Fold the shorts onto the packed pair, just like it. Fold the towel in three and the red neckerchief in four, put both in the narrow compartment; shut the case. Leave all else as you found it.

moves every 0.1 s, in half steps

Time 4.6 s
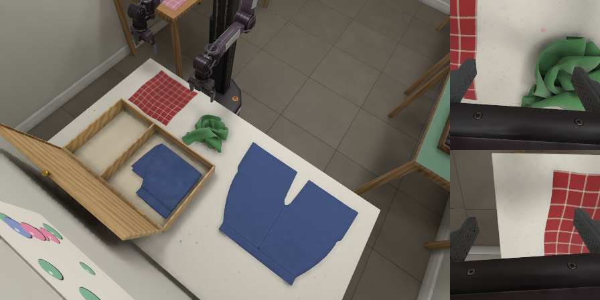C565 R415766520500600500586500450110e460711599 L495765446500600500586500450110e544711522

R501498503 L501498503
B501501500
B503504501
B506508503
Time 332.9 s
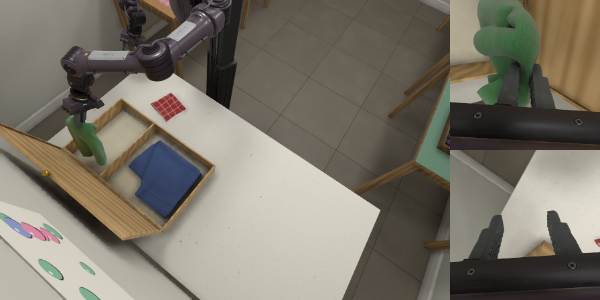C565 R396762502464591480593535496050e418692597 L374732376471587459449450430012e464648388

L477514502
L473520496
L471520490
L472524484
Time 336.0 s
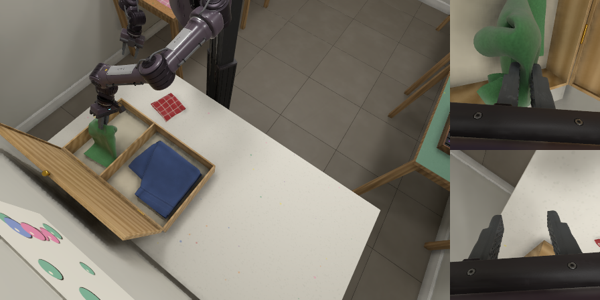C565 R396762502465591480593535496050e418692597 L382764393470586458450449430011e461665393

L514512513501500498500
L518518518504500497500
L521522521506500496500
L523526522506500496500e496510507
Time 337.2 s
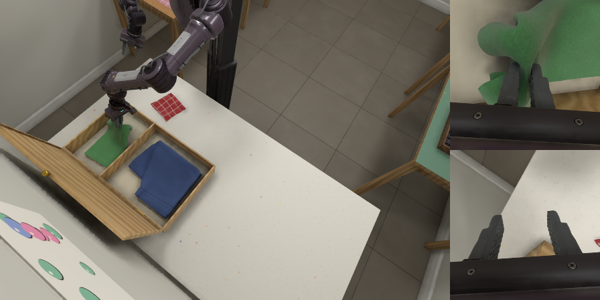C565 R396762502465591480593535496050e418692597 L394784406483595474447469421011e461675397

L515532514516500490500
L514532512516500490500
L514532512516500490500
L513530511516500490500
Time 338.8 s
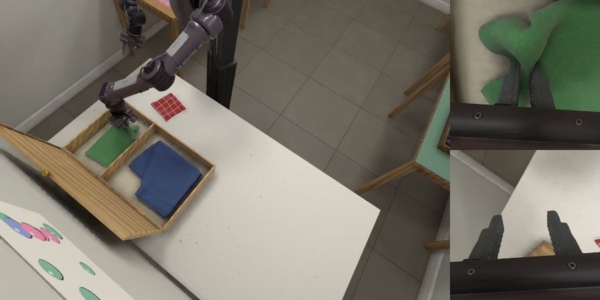C565 R396762502465591480593535496050e418692597 L398797411497600496445496417016e459682404

L513508506502500496519
L511506505
L511504505503498499518
L513504506
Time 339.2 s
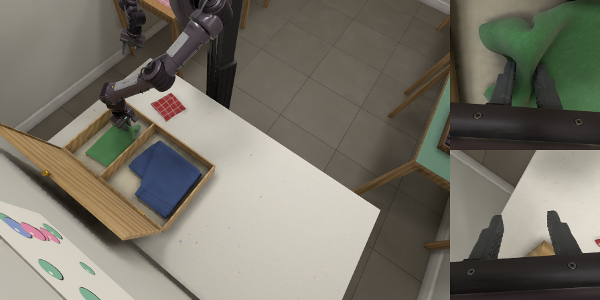C565 R396762502465591480593535496050e418692597 L399798413498600498445498416029e459683404

L512506508503500499528
L508504506
L508504506501500498510
L510504507
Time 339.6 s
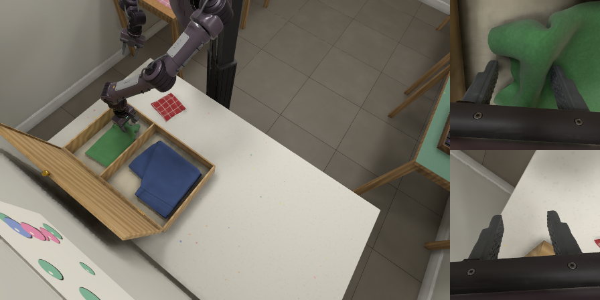C565 R396762502465591480593535496050e418692597 L401798415499600499445499417060e460683404

L510502507501500498510
L511504510
L510504507503500499500e494498504
L510504507
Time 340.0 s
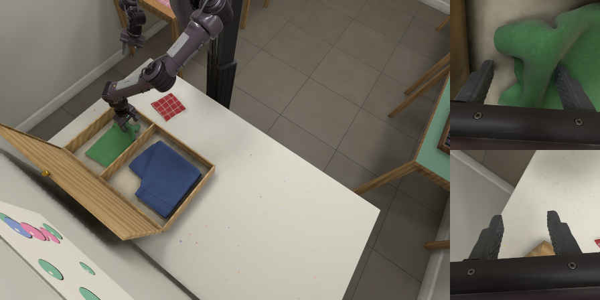C565 R396762502465591480593535496050e418692597 L402798416499600500445499417070e460683404

hold
hold
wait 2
L507494504
L507482504
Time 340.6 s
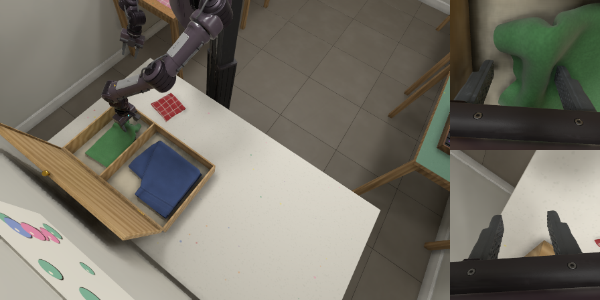C565 R396762502465591480593535496050e418692597 L402797417500600500445500417070e460682403

L506462501501500498500
L504442500501500498505
L506434501501502498500
L509432500501502498509
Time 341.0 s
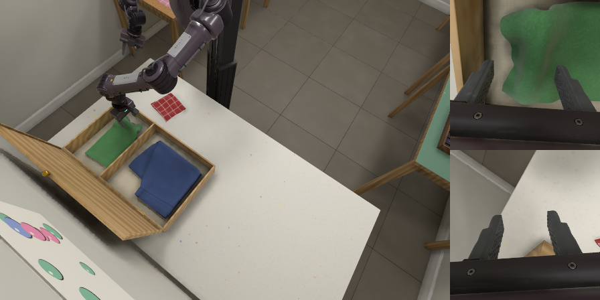C565 R396762502465591480593535496050e418692597 L403785417501600500444501417070e462677397

L510434498500504500500
L511440496500504500510
L510456498
L507472499500502500500
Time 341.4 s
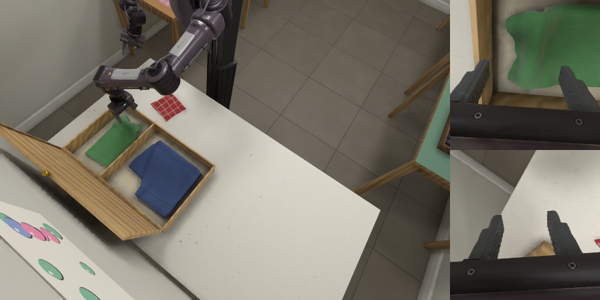C565 R396762502465591480593535496050e418692597 L405774416501600500442501418080e465671392

L504486500
hold
hold
L499504502500500500494
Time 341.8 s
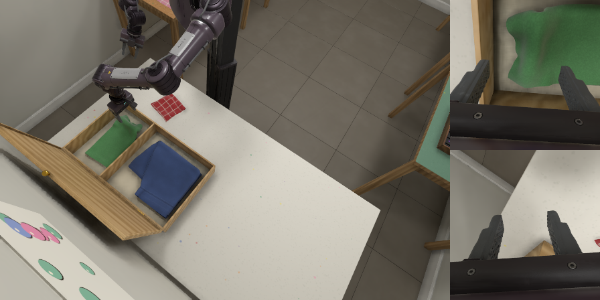C565 R396762502465591480593535496050e418692597 L405773416501600500442501419080e466670391

L496512503500498500475
L494522504
L491530505500498500460
L490538506499496502467e480516523
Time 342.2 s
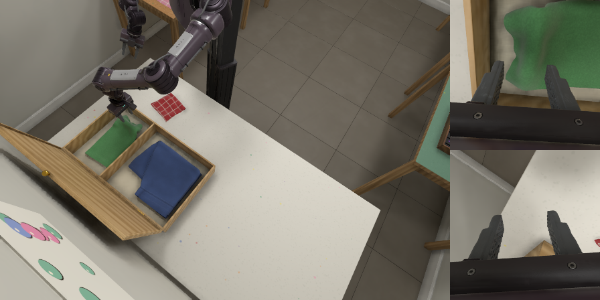C565 R396762502465591480593535496050e418692597 L403779417501600500443501418040e463672394

L490542506499496502465
L493542505
L497542505500500500490
L500540504
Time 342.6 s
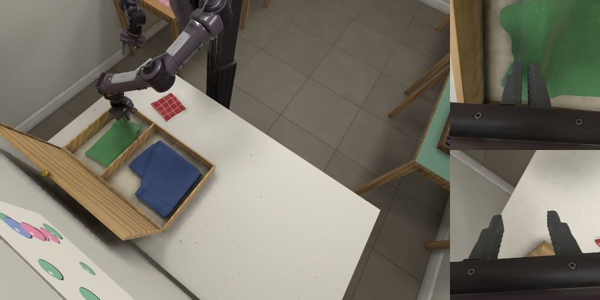C565 R396762502465591480593535496050e418692597 L401788418501600500444501417006e460677399

L501536503
L502532501
L504528502
L504522502
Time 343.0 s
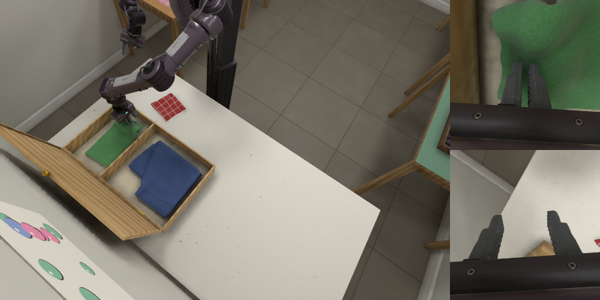C565 R396762502465591480593535496050e418692597 L401795419501600500444501417006e459681403

L505518503
L506512501
L504506500
hold
hold
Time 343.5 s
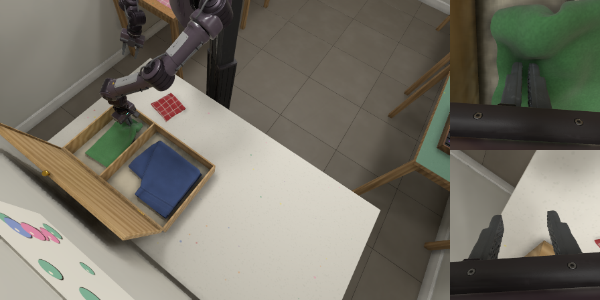C565 R396762502465591480593535496050e418692597 L401798419500600500444500417006e458683405

L504502500
L507502504
L510502507
L511502510
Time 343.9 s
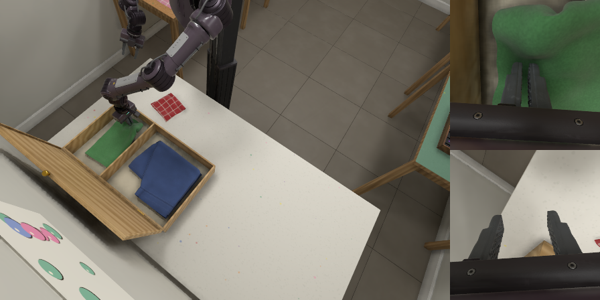C565 R396762502465591480593535496050e418692597 L402798420500600500444500417007e459683405

L513502511502500501497
L514502512
L514502512
L512502512500500500509
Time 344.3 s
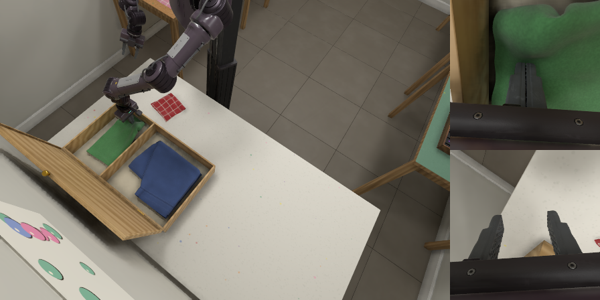C565 R396762502465591480593535496050e418692597 L403798422499600500444500417000e460683403

L512502512
L512502512
L513502511
hold
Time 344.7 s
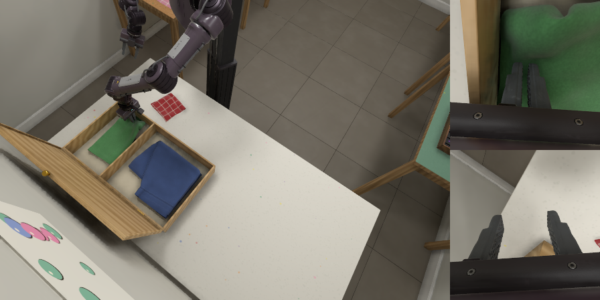C565 R396762502465591480593535496050e418692597 L405798424499600500444499417006e461684403

hold
hold
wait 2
L505486503
L508470502501500498513
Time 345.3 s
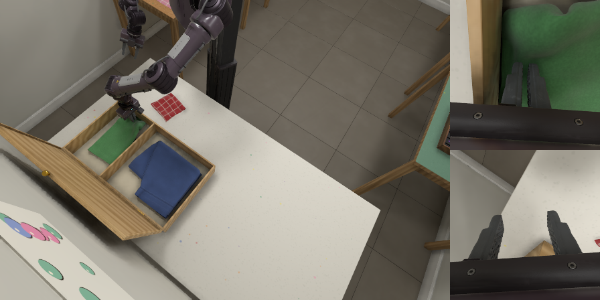C565 R396762502465591480593535496050e418692597 L405796425500600500444500417006e461683402

L507448499
L507428495501500498535
L510420494500504500500
L512424490500508500526
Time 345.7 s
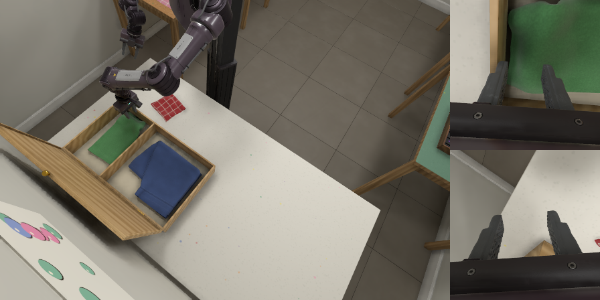C565 R396762502465591480593535496050e418692597 L406781423500600500443499418045e464677395

L510442489501508498500e506464478
L509460495501508498500
L506480496
hold
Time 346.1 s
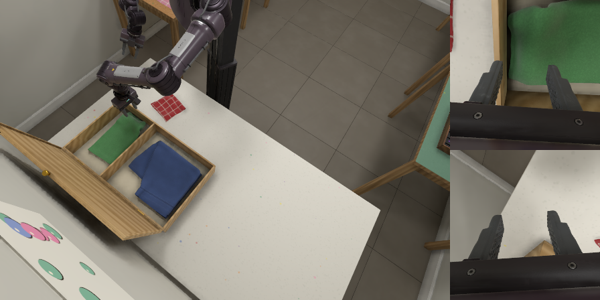C565 R396762502465591480593535496050e418692597 L408773422501600500439500421050e466671391

hold
hold
L513498506
L523494516499502502504
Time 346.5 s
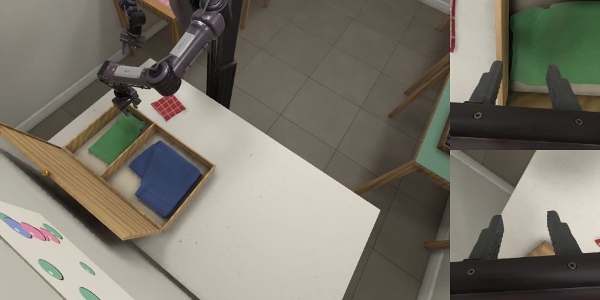C565 R396762502465591480593535496050e418692597 L409773423501600500439500421050e466671391

L542492527498506504500
L558494540498508504508
L572496549496510503500
L578496554496512503510
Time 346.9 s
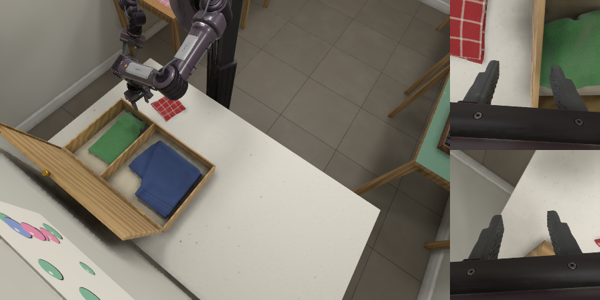C565 R396762502465591480593535496050e418692597 L422772433498600498434497425060e472672388

L577500556499512502500e516506495
L576506553500510500500e510508498
L574518554499510502500
L572530553499508502500
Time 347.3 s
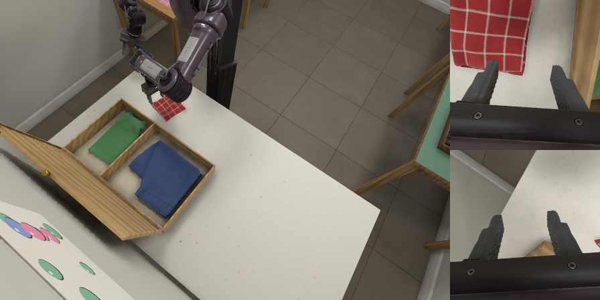C565 R396762502465591480593535496050e418692597 L439775445496600497428495431060e475675387

L572542553500508500500
L570552552500510500500
L562554546499508502500e500538522
L551550536499506502500
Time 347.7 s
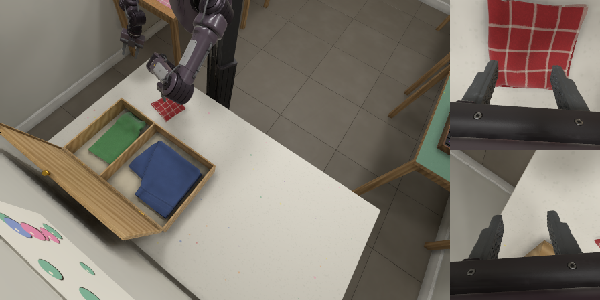C565 R396762502465591480593535496050e418692596 L453786455496600497424495435060e476684391

L537536525500504500500
L523522516
L510510507
hold
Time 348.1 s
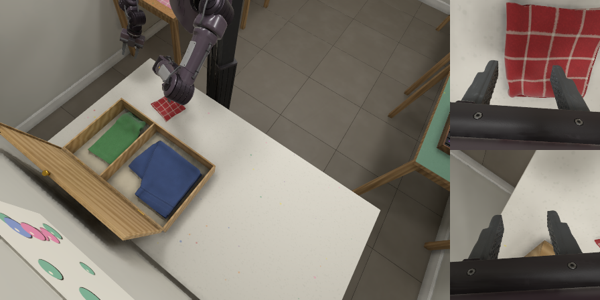C565 R396762502465591480593535496050e418692596 L457791458496600497423495436060e477688394

hold
L502510501
L502522501500502500500
L504532500
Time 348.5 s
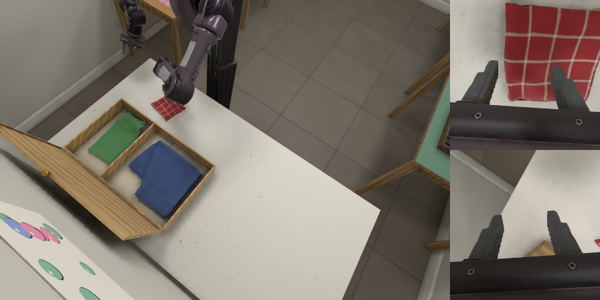C565 R396762502465591480593535496050e418692596 L457794458496600497423495437060e477689394

L504538500
L502534501
L500524500
L502512501501500498500
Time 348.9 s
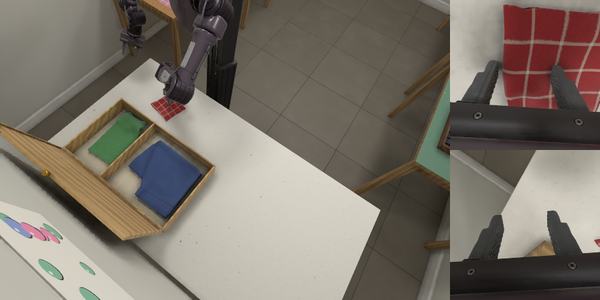C565 R396762502465591480593535496050e418692596 L457801458496600497423495437060e477691396

hold
L503500499
hold
hold
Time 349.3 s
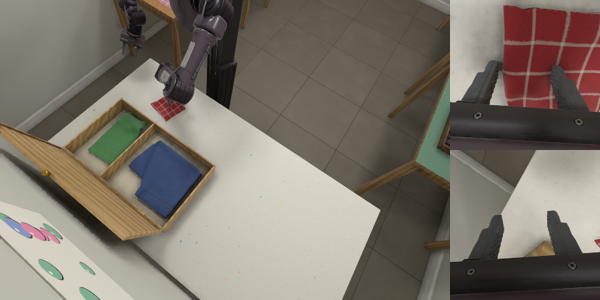C565 R396762502465591480593535496050e418692596 L457801459497600497422496437060e477692397

L502502501
L502504501
L503504499
L501504498
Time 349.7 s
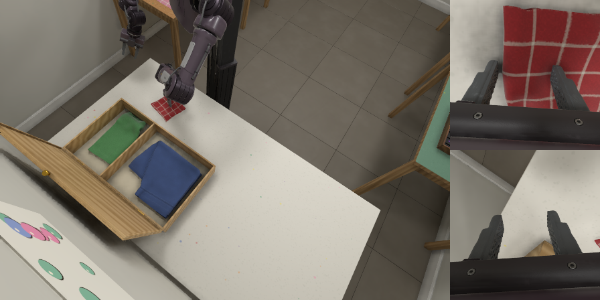C565 R396762502465591480593535496050e418692596 L457802458497600497423496437060e477692397

L501506498
L502506501
L502506501
hold
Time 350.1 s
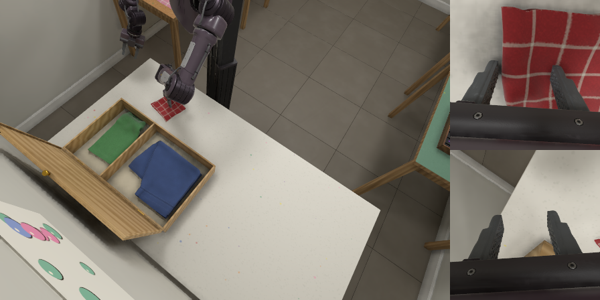C565 R396762502465591480593535496050e418692596 L457803458497600498422496437060e477692397

L502506501
L502506501499500502496
hold
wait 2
L502504501
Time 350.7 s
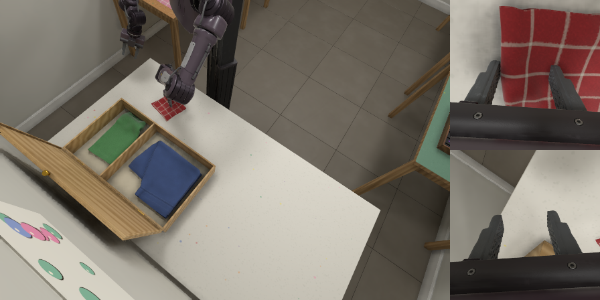C565 R396762502464591480593535496050e418692596 L457803459497600498422496437056e477692397

L498504499499500502493
hold
L499506497
L499506497499498502494
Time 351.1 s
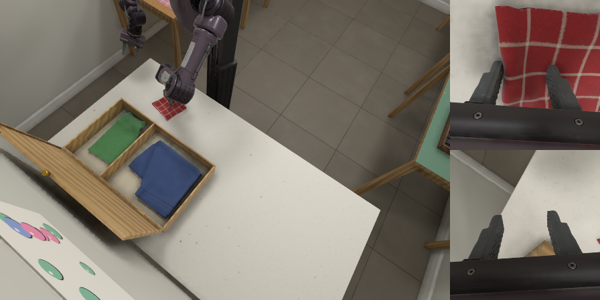C565 R396762502464591480593535496050e418692596 L457803459497600498422496437044e477692397

hold
L499504497499500502493
hold
L503506499500500500493
